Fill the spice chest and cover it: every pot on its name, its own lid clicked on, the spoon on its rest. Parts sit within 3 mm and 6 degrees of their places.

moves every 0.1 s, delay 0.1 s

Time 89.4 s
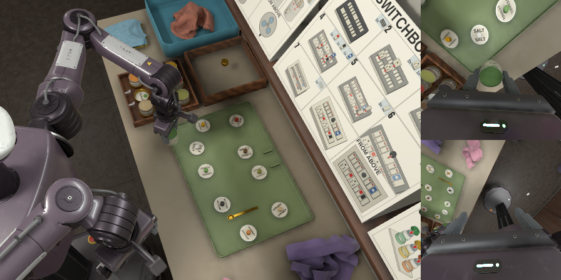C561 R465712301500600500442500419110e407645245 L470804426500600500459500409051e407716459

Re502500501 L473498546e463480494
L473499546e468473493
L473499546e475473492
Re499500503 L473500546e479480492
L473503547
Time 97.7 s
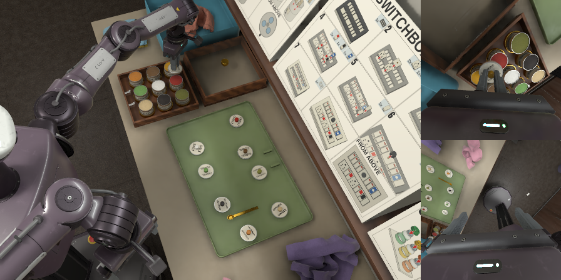C561 R465712301500600500442500419110e407645245 L471810502493598482460481411014e442722452

L488505522499500501500
L487505516
L491502506499500500500
hold
hold
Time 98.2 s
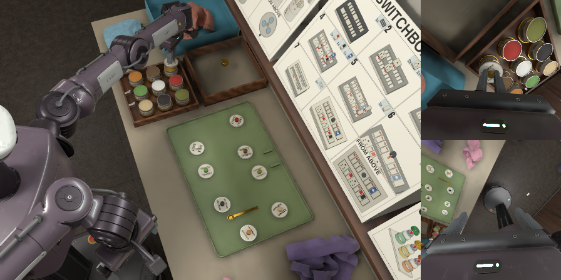C561 R465712301500600499442500419110e407645245 L467812512491598481460479411014e445728449

hold
hold
hold
L497498497
hold
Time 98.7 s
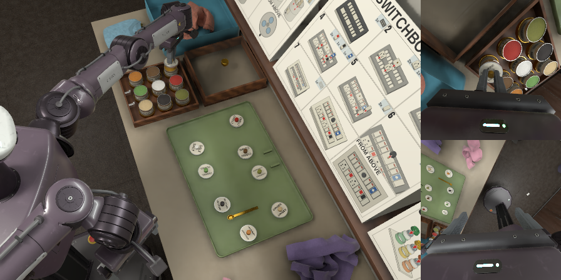C561 R466712300500600500442500419110e407645245 L467812512492598481460479411014e445728449

hold
L498500498
L499506498
L498513499501499499500
L495512498505498497500e488489508
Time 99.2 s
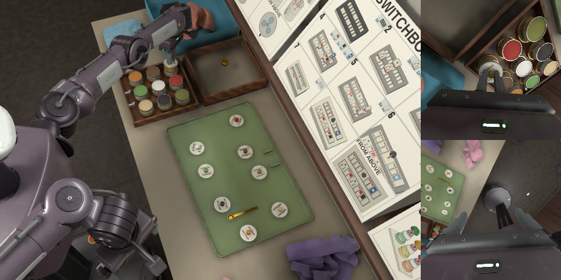C561 R465712300500600500442500419110e407645245 L467813512492598481460479411014e444728449

L494504493507499497500e476474516
L495501490509501497500e457472522
Re502500503 L497501494511502496500e447478519
L498502496511501495500
L500508498
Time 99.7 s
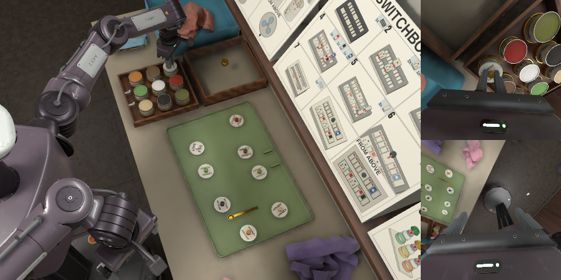C561 R465712301500600500442500419110e407644245 L466817510496600492460492409014e426717457

L500512499
L499512499
L499511499500501501500
hold
hold
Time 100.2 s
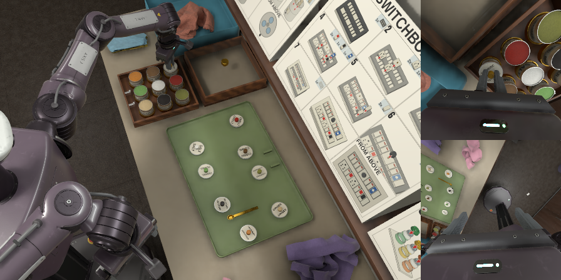C561 R465712300500600500442500419110e408644245 L466818510501600501459501409014e422716458

L499502499
L499495498
L499494498
L497494498
hold
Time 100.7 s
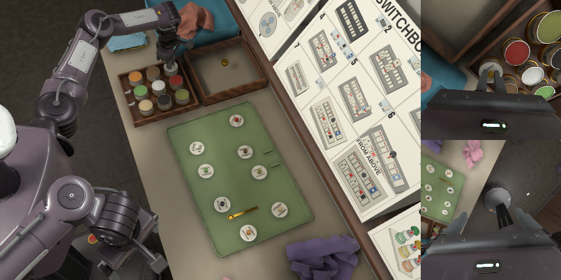C561 R466712301500600499442499419110e407645245 L466818511500600500459500409014e421716458

hold
hold
hold
L499502499499500500516
L499504499
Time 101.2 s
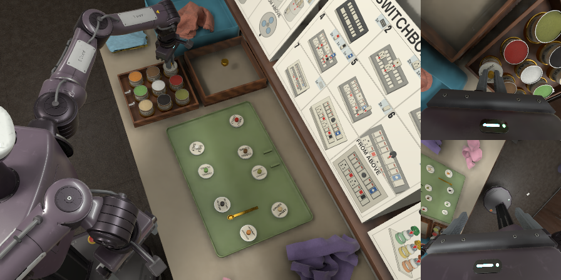C561 R465712300500600500442500419110e407645245 L466817510500600501459501409014e420716459

hold
L499499498
hold
hold
hold
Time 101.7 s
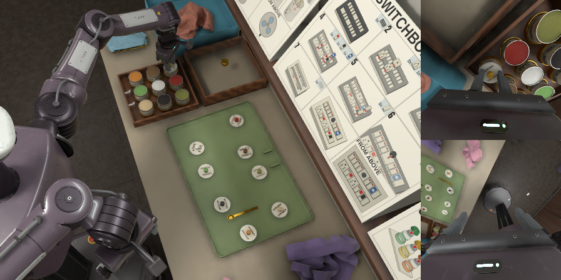C561 R465712300500600500442500419110e407645245 L466818510500600500459500409030e421716458

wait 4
L499499500
hold
hold
L499499499
hold
L499497499
L500485498
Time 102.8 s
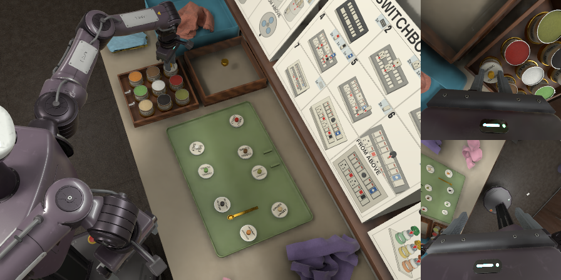C561 R465712301500600500442500419110e407645245 L466818511500600500459500409030e422716458

L501474493
L504473479
L509477464e479498502
L513485455e482502501
L514493452
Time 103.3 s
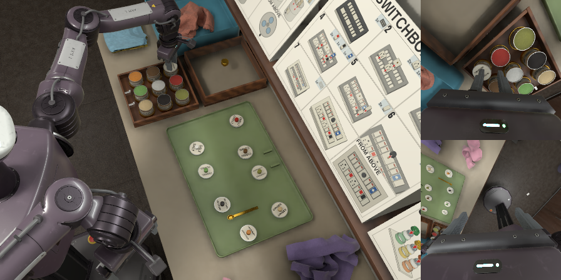C561 R465712300500600500442500419110e407645245 L470807500501600500459500409030e413714459

L514498451
L515499452
L514500452
L514499451
L514499451
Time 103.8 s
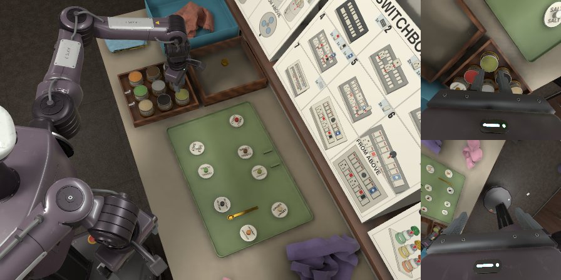C561 R466712301500600499442500419110e407645245 L478806473500600500459500409030e409714459

L514499451
L514500452
L514502452
L514505452
L514508452
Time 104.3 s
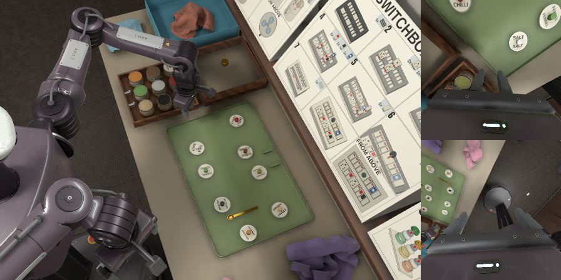C561 R465712300500600500442500419110e407645245 L486806450500600500459500409030e416714459

L513513454
L511518458
L509522468e530503493
L505522479
L502513490
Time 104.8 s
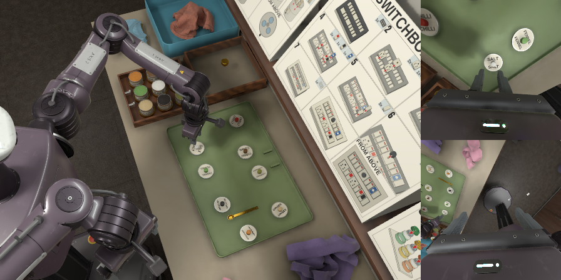C561 R466712300500600500442500419110e407645245 L493817426500600500459500409030e432716456

hold
hold
hold
hold
L500499499
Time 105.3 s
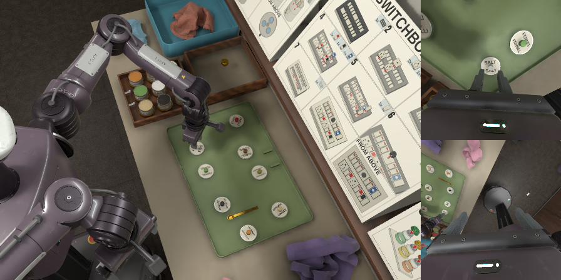C561 R465712301500600499442500419110e407645245 L493819424500600500459500409030e434717455

L501499499
hold
hold
hold
L499511500
L499522500
